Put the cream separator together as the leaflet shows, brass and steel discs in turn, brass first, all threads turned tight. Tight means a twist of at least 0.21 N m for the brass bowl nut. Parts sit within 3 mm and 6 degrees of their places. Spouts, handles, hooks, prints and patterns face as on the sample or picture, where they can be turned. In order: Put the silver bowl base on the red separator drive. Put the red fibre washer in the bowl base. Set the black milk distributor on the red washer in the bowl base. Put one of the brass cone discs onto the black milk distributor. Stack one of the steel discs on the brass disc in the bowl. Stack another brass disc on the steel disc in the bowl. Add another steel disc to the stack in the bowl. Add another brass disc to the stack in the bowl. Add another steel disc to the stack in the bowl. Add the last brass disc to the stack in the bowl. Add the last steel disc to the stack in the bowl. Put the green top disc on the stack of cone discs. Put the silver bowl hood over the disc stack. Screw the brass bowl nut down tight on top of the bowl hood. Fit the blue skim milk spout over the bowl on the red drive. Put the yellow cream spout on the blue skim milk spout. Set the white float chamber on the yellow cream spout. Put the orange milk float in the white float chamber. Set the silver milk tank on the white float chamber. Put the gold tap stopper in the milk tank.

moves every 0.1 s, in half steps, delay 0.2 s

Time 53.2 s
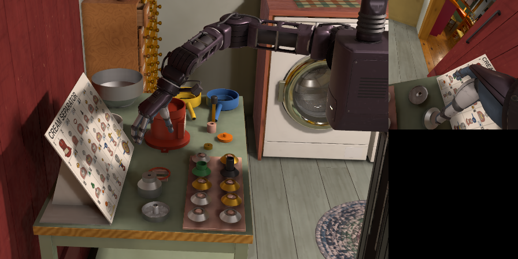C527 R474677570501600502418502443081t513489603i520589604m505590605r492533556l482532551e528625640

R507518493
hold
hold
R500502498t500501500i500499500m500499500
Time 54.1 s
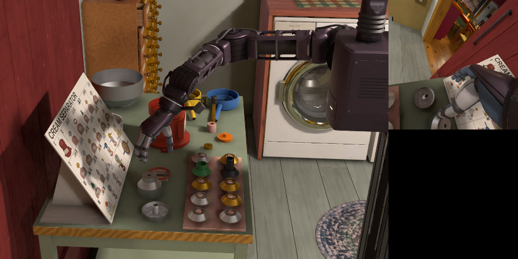C527 R475688566500600500421500439067t513499604i520577605m505580605r492533556l482532551e528637638

R498600482t500511500i500493500m500488500
R499578486t500504500i500495500m500495500e507540470
R501556488t500503500m500496500
R501528494t500503499i500497499m500497499l500500499
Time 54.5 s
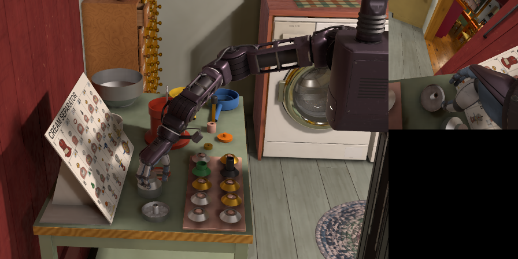C527 R474708563501600500421501439039t513513605i520564605m505566605r492533556l482532551e529649632

Rt501516496i499492498m500491497r500501498l500500498
Rt500505499i500497499m500497499r500501500l500500499
Rt500497501i500502501m500502501l500500501
Rr500500501l500500501
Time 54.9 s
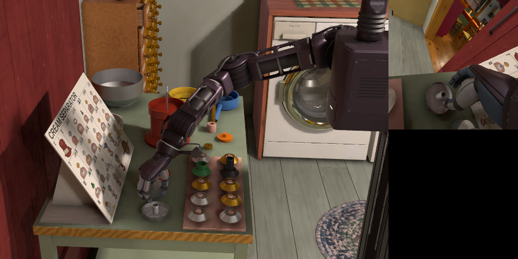C527 R474716561500600500421500439027t513520604i520559604m505560604r492534555l482532550e530653628

hold
hold
hold
hold
hold
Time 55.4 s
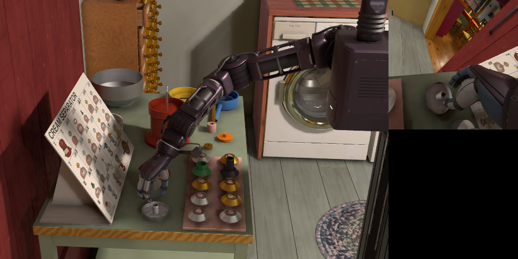C527 R474716561500600500421500439031t513518605i520561605m505561605r492534555l482532550e530653629

R502516498
R502534496
R504540496
R502536498
R502522498
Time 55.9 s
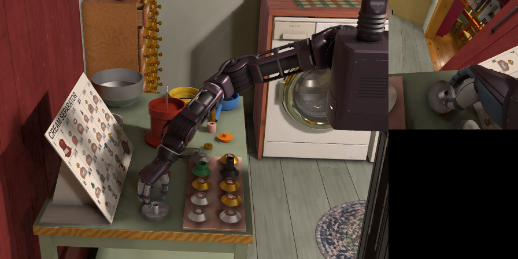C527 R474720561500600500421500439031t513517605i520561605m505561605r492534555l482532550e530655627

hold
hold
hold
Rt500511500i500489500m500489500
Rt500505500i500498500m500498500
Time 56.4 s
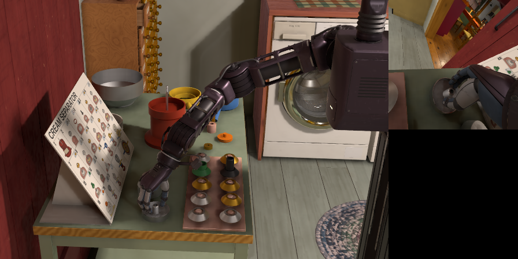C527 R474724561500600500421500439031t513517605i520561605m505561605r492534555l482532550e531658626

Rt500504500i500496500m500497500
Rt500505500i500495500m500495500
Rt500504499i500496499m500497499
Rt500504500i500495500m500496500
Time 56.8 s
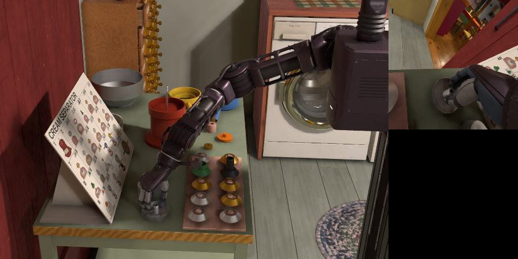C527 R474724561500600500421500439020t513524605i520556606m505557605r492534555l482532550e531658626

Rt500503499i500498499m500499499
Rt500507498i500496499m500497499r500500498l500501498
R502488500t500505498i500498499m500499499l501500498
R502466504r500500497l501500498
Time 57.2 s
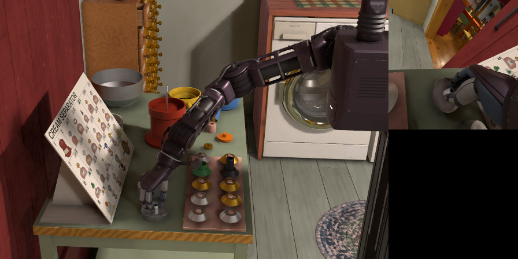C527 R474724561500600500421500439012t513527604i520551605m505552605r492534555l482532550e531658626

R502440520500502500500t501505498i499497499m500498499l501500498
R504420543500504500500t501506499i499496499m500497499r500500498e493454560
R506420567500504500500t500505499i499497499m500497499r500500498l500500498e499448578
R507428583500504500500t500505498i500497499r500500498l500500498e509450585
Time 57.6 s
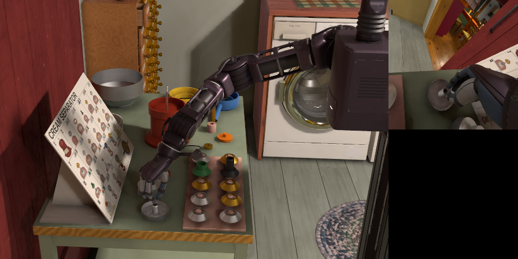C527 R474716564500600500420500440006t513532603i520549605m505551604r492534552l483533547e530655630

R506436589500504500500t499496501i500502501m500502501r500500504l500500504
R506438591500504500500t500499501i500501501m500501501r500500503l500500503
R506442593500504498500t500495502i500503501m500502501r500500504l500500503
R506444597500504498500t500502500i500499500m500498500r500501500
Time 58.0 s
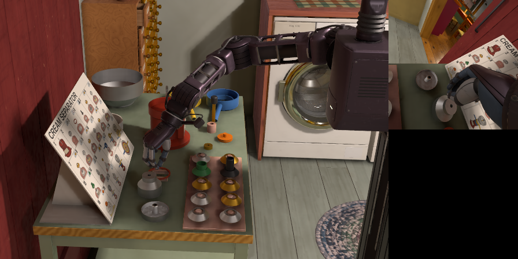C527 R475701581499600500418499442003t513534602i519548604m505550604r492534553l482533548e532645647

R506448597500504498500t500496502i501501501m500500501r500500501l500500501
R505454585502504500500t500496501e537468559
R504472549
Ri500501500
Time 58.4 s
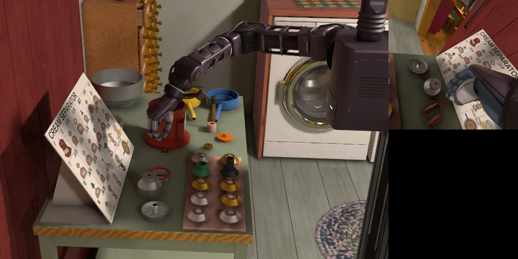C527 R476690602500600499417500445006t513531604i520549606m505550605r492534555l482533550e539638663

hold
hold
hold
hold
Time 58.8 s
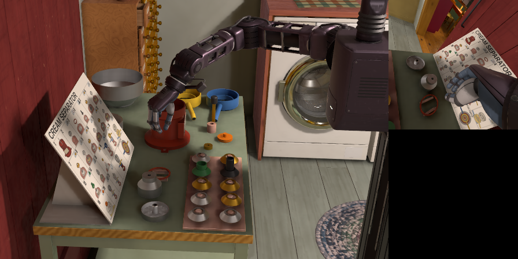C527 R477687606500600500416500445010t513528604i520550606m505550605r492534555l482533550e542635667

R502498498
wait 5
R502510482500498500500t500489500i500511500m500511500
R499522462500496500500
R497538438500496500500
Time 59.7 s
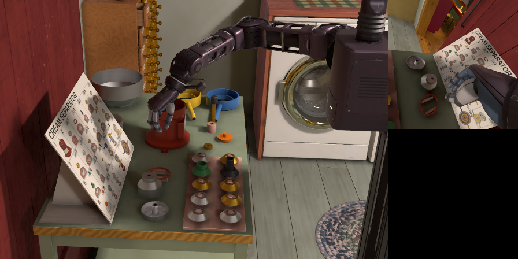C527 R477688606500600500416500445011t513528604i520551606m505551605r492534555l482533550e542635667

R497548421500494500500
R497552413500494500500
R496554411500494502500
R496554411500496502500e474532428
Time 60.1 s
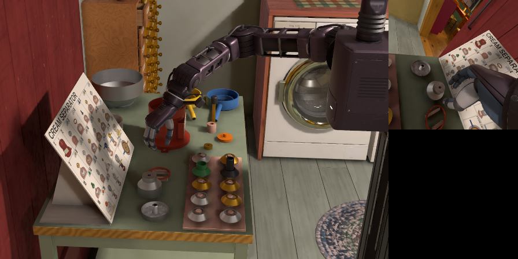C527 R476696592500600500419500442031t513518604i520561606m505561605r492534555l482533550e537640659

R498554411e476528424
R498552411500498500500e483534420
R497550417e489536421
R497538436500498502500
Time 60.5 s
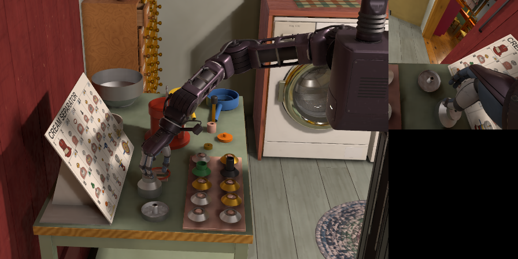C527 R475708574500600500420500440032t513517604i520561606m505561605r492534555l482533550e531647644

R500526454
R500514476
hold
hold
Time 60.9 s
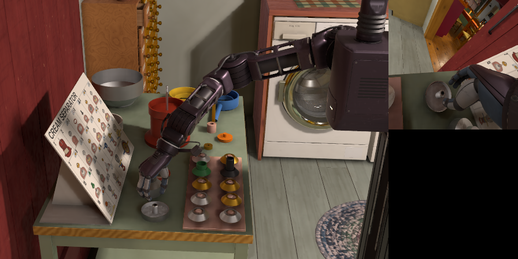C527 R474715562500600500421500439032t513517604i520561606m505561605r492534555l482533550e530653630

R502498500
hold
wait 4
R502516498
R502534498
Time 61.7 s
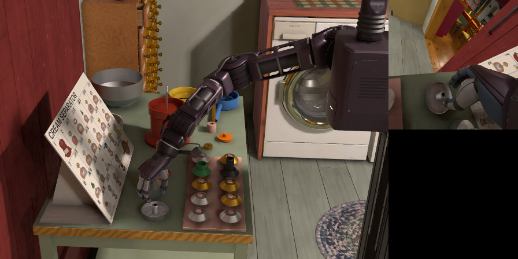C527 R474716562500600500421500439032t513517604i520561606m505561605r492534555l482533550e530653629

R502542498
R502536498
R502522498
R502508498
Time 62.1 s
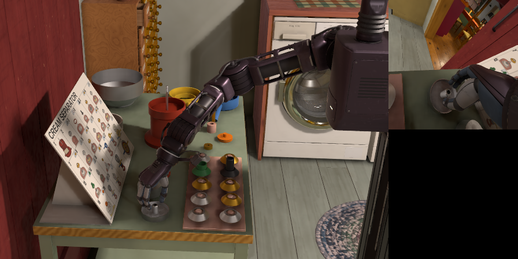C527 R474722562500600500421500439032t513517604i520561606m505561605r492534555l482533550e531657627

hold
hold
Rt500506500i500492500m500494500
Rt500512500i500488500m500488500
Ri500493499
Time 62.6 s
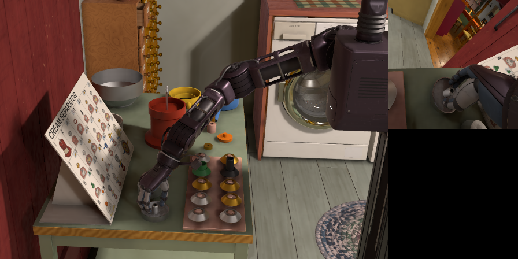C527 R474724561500600500421500439032t513517604i520561606m505561605r492534555l482533550e531658626

Rt500504500i500494499
Rm500499499
Rt500505498i499495499m500497498r500500499l500500499
Rt501512496i498494498m500495497r500500497l501500498
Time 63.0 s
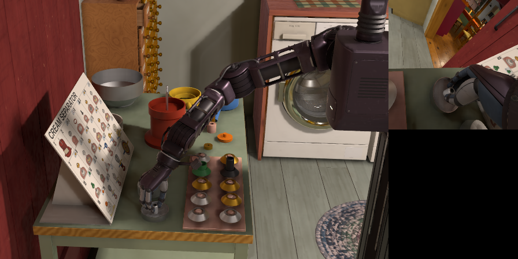C527 R474724561500600500421500439012t513526605i521551605m505551606r492534555l482533550e531658626

Rt501509497m500496499
Rt501509497l501500498
Rr500500498l500500498
Rr500500498
Rr500500498l500500498
hold
R502494500r500500498l500501498
R502476502
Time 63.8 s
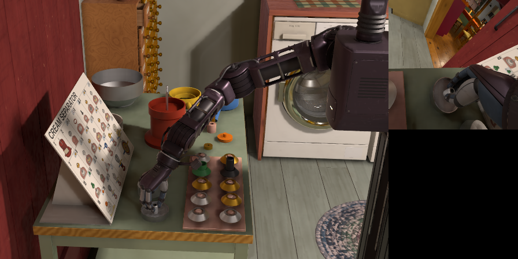C527 R474724561500600500421500439010t513527604i519550605m505550605r492534551l482533546e531658626

R503452508500502500500
R503430530t500509497i500494498m499495497r500501499l500501499e492456547
R505418555500504500500e496446570
R506420575500504500500t501511497i499493498r500501499l500501499
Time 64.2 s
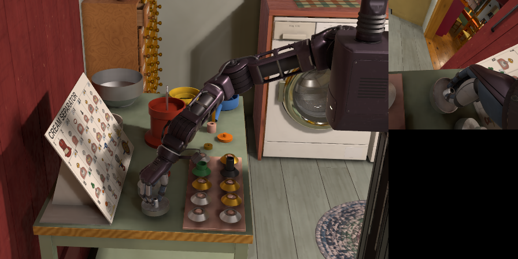C527 R474718563500600500420500440010t513527604i520550605m505550605r492534549l482534544e531656629

R507428585500504500500t501513496m500495498
R506434591500504500500i498493498r499501499
R508438593500504498500
R508442595500504498500
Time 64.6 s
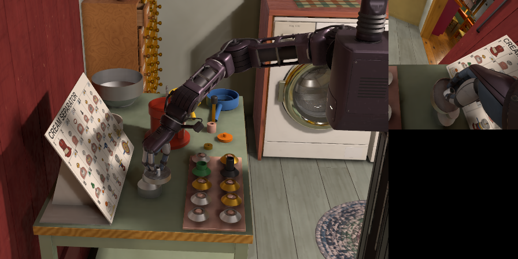C527 R475703579499600500419499442009t512528604i520549605m505550605r492535548l482535543e532646645

R506444597500504500500i499492497r500501499e536458573
R506446599502506500500
R506448599
R506450597500504498500
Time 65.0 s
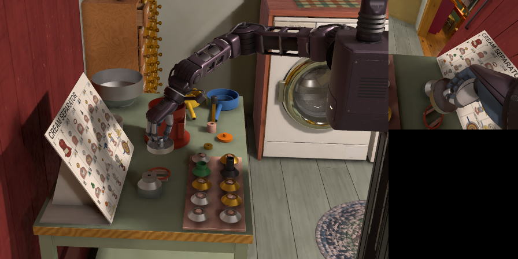C527 R476691600499600499417499445009t512528604i520549605m505550605r491536547l482535543e538638661

R504450599500504500500
R504452599500504500500
R503456603502504500500
R503460603500506500500
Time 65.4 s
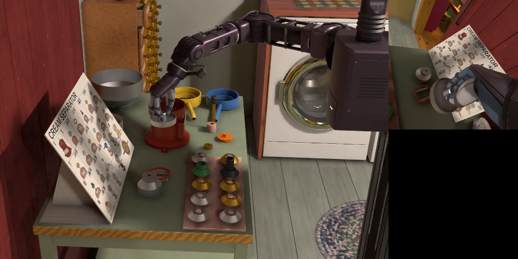C527 R477681621499600500415499447009t512528604i521549605m505550605r492536547l482535543e548633674

R501462604e539482533
R501468606500504500500t503513496
R501476606502504500500
R501490606502506500500
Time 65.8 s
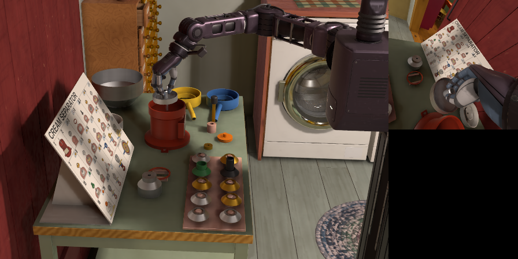C527 R477673643500600499413499450009t512528604i521549605m505550605r492536547l482535543e557630682

R499500602
R499508582500504500500
R499510556
R500506528
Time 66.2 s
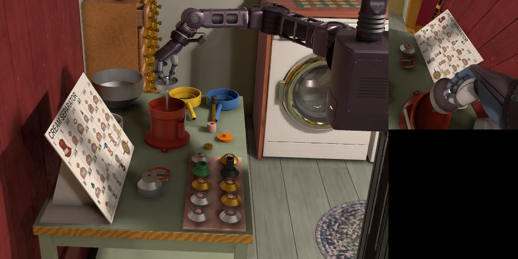C527 R477672665499600499412499453009t513528604i521549605m505550605r492536547l482535543e563630685

hold
hold
R502496496502500500500
hold
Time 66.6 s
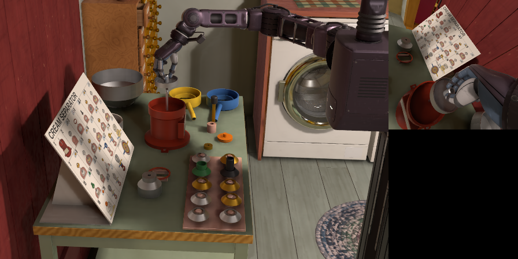C527 R477673671500600499411499454009t513528604i521549605m505550605r492536547l482535543e563631685

hold
hold
hold
hold
R504506496500500502500t501512496i497492497
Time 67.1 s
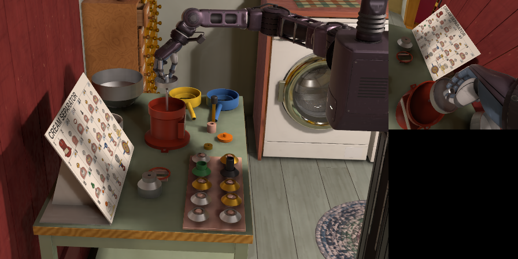C527 R477673671500600500411500454009t513528604i521549605m505550605r492536547l482535543e563631685

R504516494498500502500
R504524496
R502530496
R502542496
R502554498e500516498
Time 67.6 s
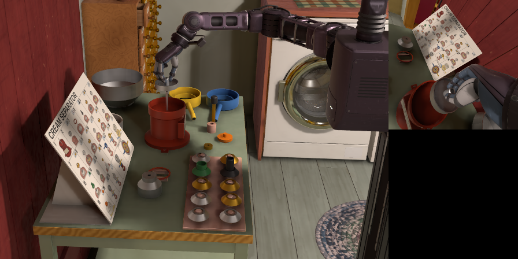C527 R477676670499600499411499454009t513528604i519549605m505550605r492536547l482535543e563633686

R502560498e498520496
R502560498e496520496
R502552498
R500542498
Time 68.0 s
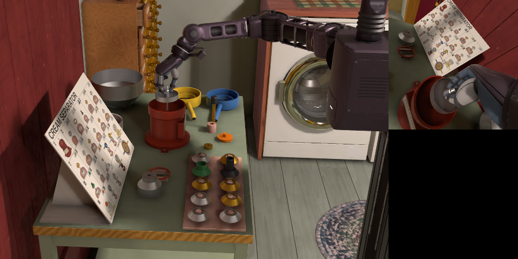C527 R477688670499600499411499453009t513528604i519549605m505550605r492536547l482535543e563636685

R502522498
R502506498
hold
hold
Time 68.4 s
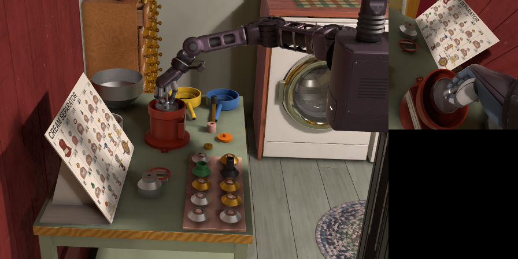C527 R477697670499600499411499454009t513528604i519549605m505549605r492536547l482535543e562640684

Rt500506498i500496498m500498499
Rt501500500i500499500m500499500
R502496498t500498500i500502500m500502500
R502492498t500496500i500504500m500504500
R502474498t500490500i500512500m500512500r500500501l500500501
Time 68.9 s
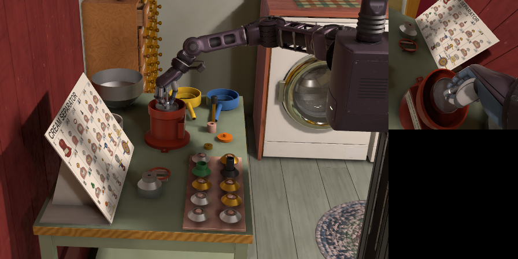C527 R477697670499600499411498454010t513527604i520549605m505550605r492536547l482535543e562640684

R503454490500502502500t500478500i500524500m500523500r500497503l500500503
R509446461500504502500t500471500i500531500m500530500r500498505l500499503
R516454427500506500500r500499503l501498504
R514480405500506500500r500500502l500499503
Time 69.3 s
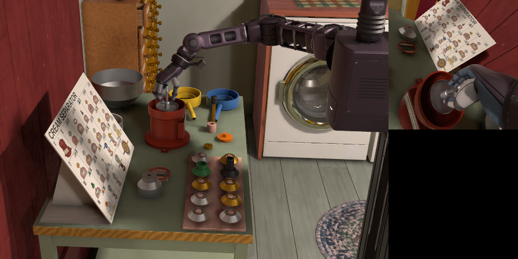C527 R477692670498600499411498454035t513516605i520563606m505563605r492535548l482535544e563638685

R507508394500508500500r500501503
R499530394500508500500e468504479
R493546399500508500500r500500503l501500501e462512473
R490556407498508500500e453522464
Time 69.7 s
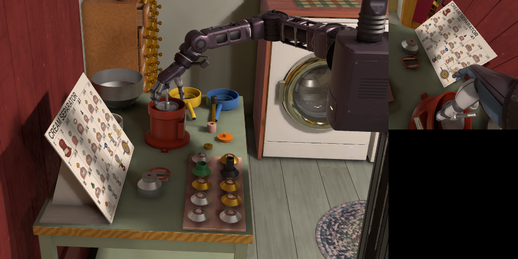C527 R479687652498600499409498458079t513493604i520585605m505585605r492534552l481533548e563635685

R490564409498508500500
R488568411500506502500l500500501
R487566415500506502500
R489566415500508500500
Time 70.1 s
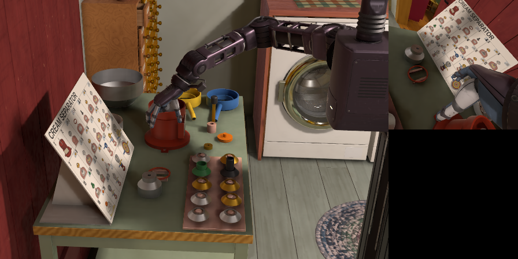C527 R477699632498600499407498463080t513493604i520585605m505585605r492534555l482533549e553639678

R491562419500508500500l500499501
R494548431500506502500
R496532451500504502500
R500516474
